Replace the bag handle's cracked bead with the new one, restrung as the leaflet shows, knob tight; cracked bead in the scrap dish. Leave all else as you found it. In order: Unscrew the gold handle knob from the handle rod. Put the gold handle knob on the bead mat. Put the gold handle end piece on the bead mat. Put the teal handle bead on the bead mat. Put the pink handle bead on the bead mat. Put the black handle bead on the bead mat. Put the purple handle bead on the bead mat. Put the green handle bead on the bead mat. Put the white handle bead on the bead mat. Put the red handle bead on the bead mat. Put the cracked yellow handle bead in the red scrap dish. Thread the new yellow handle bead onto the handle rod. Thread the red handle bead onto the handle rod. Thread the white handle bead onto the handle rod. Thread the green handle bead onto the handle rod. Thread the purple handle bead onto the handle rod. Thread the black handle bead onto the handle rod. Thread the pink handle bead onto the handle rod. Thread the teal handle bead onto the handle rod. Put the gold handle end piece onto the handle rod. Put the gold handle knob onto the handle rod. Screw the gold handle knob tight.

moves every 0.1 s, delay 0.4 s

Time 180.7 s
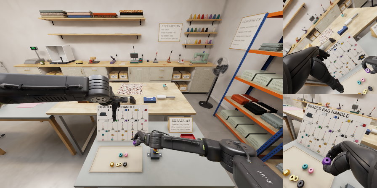C531 R490638340451587494488499599019t513523604i520555605m505555605r492535548l482535543e587588294 L467578338500600500502500400081t513510603i518411604m503410605r489410602l476412586e400524281

R561475500500504500500e544477469
R563488501500504500500
R553502501
R537512500
R520513500
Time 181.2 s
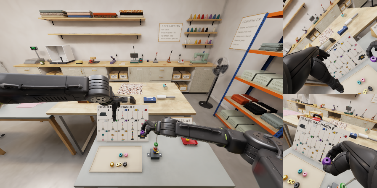C531 R506617341450587497494500600019t513523604i520555605m505555605r491535547l482535543e601576288 L467579338500600500502500400081t513510603i518411604m503410605r489410602l476412586e400524281

hold
hold
hold
hold
R500499498
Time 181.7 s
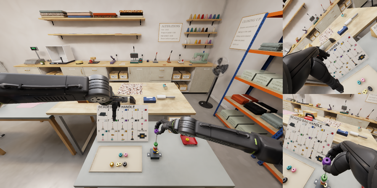C531 R522618341450587499497500600019t513523604i520555605m505555605r491535547l482535543e609574279 L467578338500600500502500400081t513510603i518411604m503410605r489410602l476412586e400524281

hold
R500501499
R499502499
R499504499
R499505499
R500505499
R500504499
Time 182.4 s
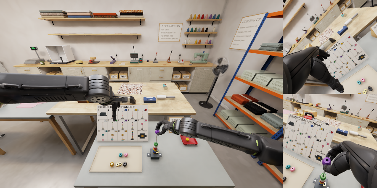C531 R523619341450587499497500600019t513523604i520555605m505555605r491535547l482535543e610574279 L467578338500600500502500400081t513510603i518411604m503410605r489410602l476412586e400524281

hold
hold
hold
hold
R500512499
